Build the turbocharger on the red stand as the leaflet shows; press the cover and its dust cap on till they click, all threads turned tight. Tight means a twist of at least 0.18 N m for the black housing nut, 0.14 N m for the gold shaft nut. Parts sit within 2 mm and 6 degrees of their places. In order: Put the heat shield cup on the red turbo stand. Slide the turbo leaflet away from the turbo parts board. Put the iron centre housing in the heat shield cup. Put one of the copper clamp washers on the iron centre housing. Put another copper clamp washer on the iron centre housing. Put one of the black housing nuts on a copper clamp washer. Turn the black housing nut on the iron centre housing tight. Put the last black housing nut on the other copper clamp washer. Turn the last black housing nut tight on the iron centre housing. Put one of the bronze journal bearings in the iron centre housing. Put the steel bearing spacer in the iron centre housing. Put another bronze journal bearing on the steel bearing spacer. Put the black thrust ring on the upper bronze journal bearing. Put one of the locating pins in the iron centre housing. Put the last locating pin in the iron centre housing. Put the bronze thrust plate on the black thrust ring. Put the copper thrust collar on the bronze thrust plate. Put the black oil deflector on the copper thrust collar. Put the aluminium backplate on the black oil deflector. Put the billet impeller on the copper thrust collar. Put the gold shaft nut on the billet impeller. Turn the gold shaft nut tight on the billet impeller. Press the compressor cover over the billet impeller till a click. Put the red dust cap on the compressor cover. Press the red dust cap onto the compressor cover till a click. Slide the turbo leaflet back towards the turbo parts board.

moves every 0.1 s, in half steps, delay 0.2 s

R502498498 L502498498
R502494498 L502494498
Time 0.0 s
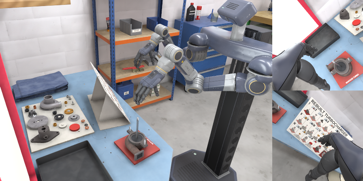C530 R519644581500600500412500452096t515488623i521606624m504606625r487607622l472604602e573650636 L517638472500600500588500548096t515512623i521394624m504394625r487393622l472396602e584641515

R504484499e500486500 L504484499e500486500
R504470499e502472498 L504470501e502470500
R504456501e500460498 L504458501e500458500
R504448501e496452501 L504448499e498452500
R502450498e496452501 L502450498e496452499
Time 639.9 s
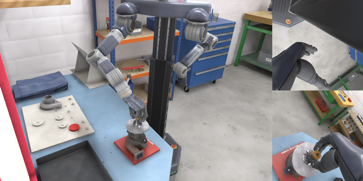C530 R506668472499600501598501481027t515526625i524568625m506568625r490541565l478540558e450621543 L598681621565513575528404492096t515512623i521394624m504394625r487393622l472396602e627614620

R502496503499434498500
R500498503500468500500
Rl500499501
hold
R498498501
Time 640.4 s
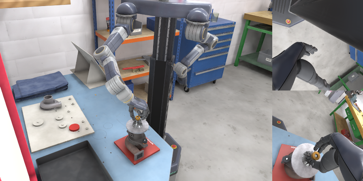C530 R507668472500600501596500529027t515526625i524568625m506568625r490541566l479540559e460612532 L598681621565514575529404492096t515512623i521394624m504394625r487393622l472396602e627614620

Rt500505500i500495500m500496500
R501500502500504500500
R500500503498520501500t500502500i500499500m500499500
R500500503498546501500t501507498i500499499m500499499r500500499l500500499
R498500504500572500500t502513496i499497498m500497498r500500497l501500497
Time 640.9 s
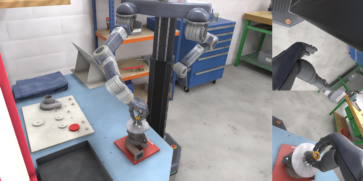C530 R507668472499600500597501523022t515528625i524564625m506565625r490541566l478539560e458613534 L598681621565514575529404492096t515512623i521394624m504394625r487393622l472396602e627614620

R498500504499590498500t502517495i499494498m500495498e439544565
R500498503499598498500m500495498r500500497l501501497
R502498503500596500500t502516495i499491498m500493498r500500497l501501497e477550559
R503498500500594500500t503519493i498489497m500491497
R503498500500592500500t503521492i498488496m500490496r500500497l500500498
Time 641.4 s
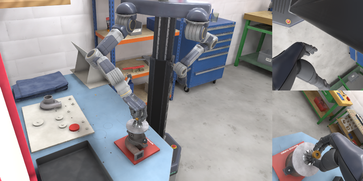C530 R506668472499600500583501444017t514532624i524564625m506564624r490541562l479540556e446626550 L598681621565513575528404493096t515512623i521394624m504394625r487393622l472396602e627614620

R501498502500590500500t503520493i498490497m500492497l500500498
R500498500500594500500t503518493i498491497m500493497r500501497l500500498
R500498500498598501500t503516495i498493498m500494498l500501498
R500498500500600503500t503514495m500495498r500501498
R499498498501602502500r500501498
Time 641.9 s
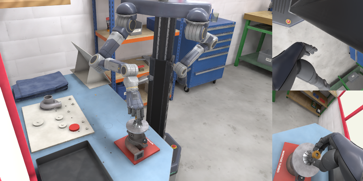C530 R507668472500600500509500400017t514532624i524564625m506563624r490541558l479540552e452635555 L598681621565514575529404493096t515512623i521394624m504394625r487393622l472396602e627614620

R499498498501594502500t503513496i499494498l500501499e563492454
R497498500500580503500t503515495i499494498m500496498r499501499
R497496500500550503500t504516495i499493498m500495498r499501499
Rt506517495
R496496501501504502500t507519494i498492498m500492497
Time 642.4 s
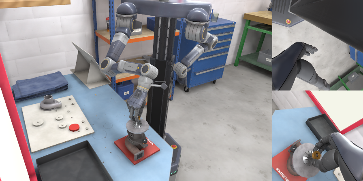C530 R507668472500600499438500421017t512531623i524563624m506564624r490542556l478542551e467635546 L598681621565514575529404492096t515512623i521394624m504394625r487393622l472396602e627614620

Rt508519494
Rt507516496i498493498m500494498
Rt503507498i499497499m500498499
Rt499500500i500501500m500501500
Rt500499500i500502500m500503500
Rt500498500i500503500m500504500
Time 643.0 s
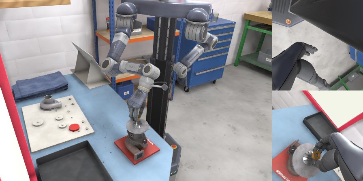C530 R507668472500600499437500422018t512530624i524563625m506563624r490543556l478542551e467634545 L598681621565514575529404492096t515512623i521394624m504394625r487393622l472396602e627614620

Rm500503500
Rm500501500
Rt500500499
hold
R500500503500498500500
R500500503500492500500
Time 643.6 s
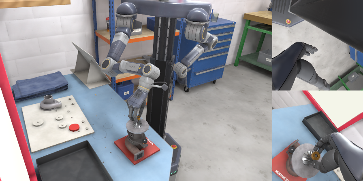C530 R506668472500600500437500422025t511527623i524566625m506567624r490543556l478542551e467634545 L598681621565514575529404492096t515512623i521394624m504394625r487393622l472396602e627614620

R500500503500468500500
R500500503500440500500e451506528
R498500504502416499500t501499500r500500501l500500501
R498498504502398499500
R500498503499394498500i500501500r500499502e436488532
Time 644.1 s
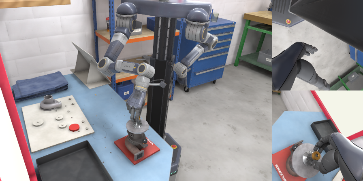C530 R507668472499600501475501403025t512527623i524566625m506567624r490543556l478542551e458635551 L598681621565514575529404493096t515512623i521394624m504394625r487393622l472396602e627614620

R501498502499400498500t502499501i500502500m500501501r500500503l501498503
R500498500499408498500m500502501r500500504l500499503
R500496500499416498500r500500504l501498505
R500496500499438498500t501500500r500500503
R500496500499472498500t501500500l501499504
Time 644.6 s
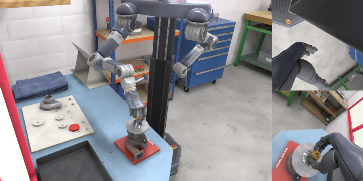C530 R507668472499600500562501421028t514525624i524568625m506568625r490542561l478540555e446630554 L598681621565514575529404493096t515512623i521394624m504394625r487393622l472396602e627614620

Rr500500502l500500502
Rl500500502
R500500503500500500500
Rr500499501
hold
R501498502t500504500i500496500m500496500r500498502
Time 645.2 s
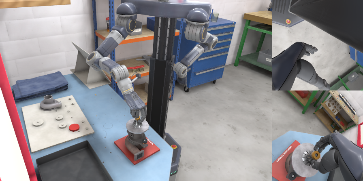C530 R506668472500600500571500430028t515525624i524568625m506568625r490542564l478539559e445629553 L598681621565513575529404492096t515512623i521394624m504394625r487393622l472396602e627614620

hold
R501500502t500504500m500495500
R501500502t500504500i500496500m500495500
Rt500499500
Ri500501500m500498500
Rt501510497i499497499m500497498r500500499l501500499
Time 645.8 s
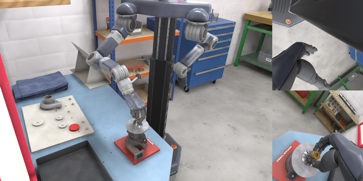C530 R507668472500600500571500430020t515528624i524564625m506563625r490540566l478539559e445628553 L598681621565514575529404492096t515512623i521394624m504394625r487393622l472396602e627614620

Rt502521494i498493498m499493497r500500497l501500497
Rt503528490i498488496m499489495
Rr500500497
R501498502500502500500t504525491i498487496m500488495r500500497l501501498
R503498500500512500500l501501498
R503498500500524500500r500500497l500501498
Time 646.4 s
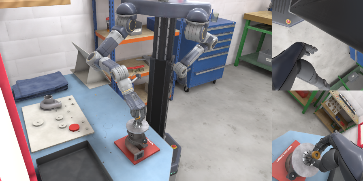C530 R506668472500600500571500429016t514531624i523563625m506561625r490540563l479539556e445629553 L598681621565513575528404493096t515512623i521394624m504394625r487393622l472396602e627614620

R502498503500532500500r500501497l500500498e500504507
R502498503500536500500
R501498502500538500500t507526490i499489496r500501497l500501498
R501498502500538500500
R501498502500528500500t510526490r500501498l500501498
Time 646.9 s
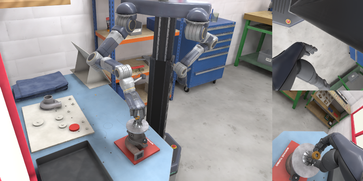C530 R507668472500600500550500414016t510531624i523561625m507562625r490541559l479540553e446631555 L598681621565513575528404492096t515512623i521394624m504394625r487393622l472396602e627614620

R501498502498514501500
Rt512526491m498486494r500501499l500501499
hold
Rt513526491r499502499
Rt507513496i499495498m500493497r500501500
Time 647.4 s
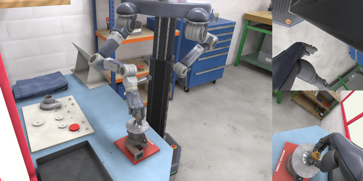C530 R507668472500600499535500406016t509531624i524561625m506562625r490542556l478542551e448632555 L598681621565514575529404492096t515512623i521394624m504394625r487393622l472396602e627614620

Rt499500500i500499500m501501500r500499500l500499500
Rt499498500i500501500m501502500
Rt499498500i500503500m501503500
Rt500497500i500504500m501504500
Rt502496500i500505500m500505500r500499502l501500501
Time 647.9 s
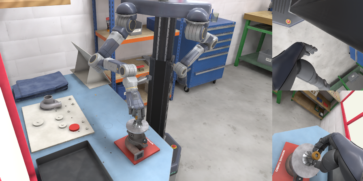C530 R507668472500600499535500406020t509528624i525562625m506564625r490541556l478541551e448632555 L598681621565513575529404492096t515512623i521394624m504394625r487393622l472396602e627614620

R500498503t505496500i499504500r500499506l501499503
Rt505498500r500499505l501498504
Rl500499505
Ri500501501r500501504
R501500502500498500500t501501501l500500503
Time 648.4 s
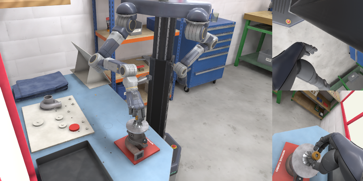C530 R507668472500600500535500406029t514524624i524568625m506569625r490540561l479539555e448632555 L598681621565514575529404492096t515512623i521394624m504394625r487393622l472396602e627614620

R501500502500494500500r500501503
R500498503500482500500r500500502l500500502
R498498501500464500500t501500500
R498498501500452500500l501500501
R498496501500450500500
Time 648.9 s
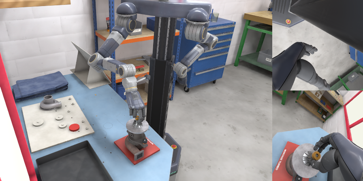C530 R507668472500600500549500413029t515525625i524569626m506569625r490541565l478539559e446631555 L598681621565514575529404492096t515512623i521394624m504394625r487393622l472396602e627614620

R500498500500460500500e491480484
R501498502500480500500
hold
hold
hold
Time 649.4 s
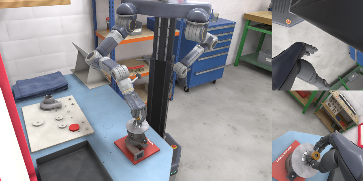C530 R507668472500600500571500430029t515525625i524569626m506569625r490541566l479539559e445627552 L598681621565514575529404493096t515512623i521394624m504394625r487393622l472396602e627614620

R498500501t500506500i500494500m500495500
R498502501
Ri500493500m500495500
Rt500500499i500493500m500495500
Ri499498499m500495500
Rm500495500
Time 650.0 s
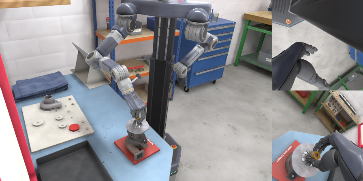C530 R507668472500600500571500430020t515528625i525563626m506563625r490541566l479539559e445627552 L598681621565513575529404492096t515512623i521394624m504394625r487393622l472396602e627614620

Rt501516496i498490497m500495497r500500499l500500499
Rt503529490i497483495m499490494r500500497l500500497
Rt503529490m499489494
R500498503500502500500i497483494r500500497
R501498502500506500500r500500497l501501498
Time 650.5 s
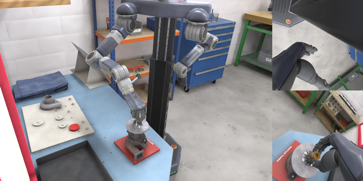C530 R507668472500600500571500430016t514530624i524562626m506560625r490541563l479539557e445627552 L598681621565514575529404493096t515512623i521394624m504394625r487393622l472396602e627614620

R501498502500518500500l501501498
R501498502500528500500r500500497l500501498
R501498502500534500500
R500500503498536501500t506527490r499500497l500500498
R501498502498536501500
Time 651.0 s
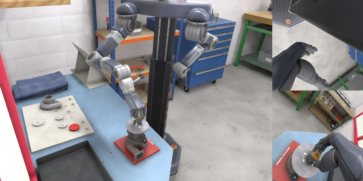C530 R507668472500600501556500417016t512530624i524561626m505561625r491541559l479541554e445629554 L598681621565513575529404492096t515512623i521394624m504394625r487393622l472396602e627614620

R501498502500534500500t510530487i497483493m500487493r500501498l500501498
R498498501500522500500t512534485i497482492m500484492e504502499
Rt514537483i496481492m499482491l500501499
Rt515537483r499501499
Rl500500499
